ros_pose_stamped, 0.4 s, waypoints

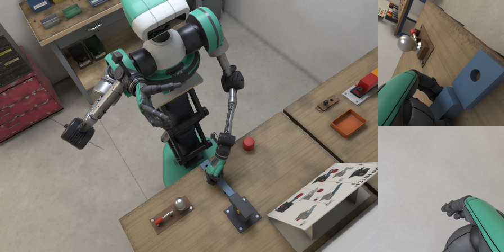R 445 -176 1556, 73 67 14, 68 -74 -4, 96, tips 15 -12 123, 21 106 124, 4 106 125, -13 107 122, -28 104 102. L 454 -65 878, 37 1 -93, -2 100 1, 25, tips 16 -26 124, 23 -66 125, 6 -66 124, -10 -43 56, -22 -42 51. Base. Camera 923 -333 2166, -52 21 -83, 53 84 -13
right_pose: {position: {x: 0.4449, y: -0.1763, z: 1.5560}, orientation: {x: -0.617, y: -0.225, z: -0.699, w: 0.285}}
right_gripper: {position: 0.0960}
right_thumb: {thumb_x: 0.0150, thumb_y: -0.0120, thumb_z: 0.1231}
right_index: {index_x: 0.0211, index_y: 0.1056, index_z: 0.1242}
right_middle: {middle_x: 0.0040, middle_y: 0.1063, middle_z: 0.1253}
right_ring: {ring_x: -0.0125, ring_y: 0.1067, ring_z: 0.1216}
right_little: {little_x: -0.0281, little_y: 0.1044, little_z: 0.1022}
left_pose: {position: {x: 0.4544, y: -0.0654, z: 0.8777}, orientation: {x: -0.008, y: 0.982, z: 0.005, w: 0.190}}
left_gripper: {position: 0.0254}
left_thumb: {thumb_x: 0.0155, thumb_y: -0.0257, thumb_z: 0.1237}
left_index: {index_x: 0.0233, index_y: -0.0662, index_z: 0.1247}
left_middle: {middle_x: 0.0059, middle_y: -0.0660, middle_z: 0.1238}
left_ring: {ring_x: -0.0100, ring_y: -0.0431, ring_z: 0.0557}
left_little: {little_x: -0.0219, little_y: -0.0420, little_z: 0.0509}
base: {forward: 0.0000, left: 0.0000, turn_left: 0.000}

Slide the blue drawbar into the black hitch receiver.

right_pose: {position: {x: 0.4453, y: -0.1776, z: 1.5556}, orientation: {x: -0.617, y: -0.225, z: -0.699, w: 0.285}}
left_pose: {position: {x: 0.4541, y: -0.0760, z: 0.8783}, orientation: {x: 0.000, y: 0.982, z: -0.002, w: 0.190}}
left_gripper: {position: 0.0109}
left_thumb: {thumb_x: 0.0204, thumb_y: -0.0705, thumb_z: 0.1006}
left_index: {index_x: 0.0208, index_y: -0.0462, index_z: 0.1172}
left_middle: {middle_x: 0.0051, middle_y: -0.0482, middle_z: 0.1151}
left_ring: {ring_x: -0.0101, ring_y: -0.0434, ring_z: 0.0555}
left_little: {little_x: -0.0215, little_y: -0.0420, little_z: 0.0509}
base: {forward: 0.0001, left: 0.0002, turn_left: 0.000}
